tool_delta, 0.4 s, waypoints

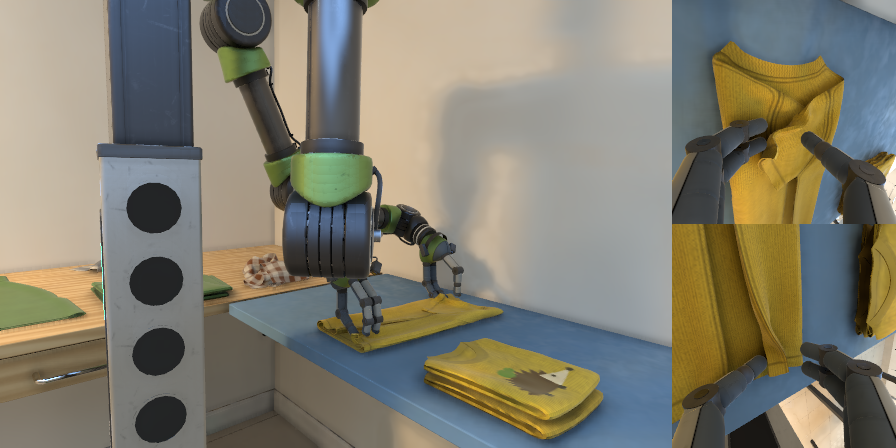R 55 300 811, 27 88 -39, 50 -47 -72, 36, tips 0 -27 145, 12 26 147, -12 26 146. L 285 294 1056, 27 88 -39, 49 -47 -73, 36, tips 0 27 145, 12 -26 147, -12 -26 146. Base. Camera 1133, 0 12 99, 100 -2 0

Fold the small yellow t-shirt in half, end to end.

R499461474557500500501t500500500i500500500m500500500 L499461477557499500501t500500500i500499500m500499500 B500500500
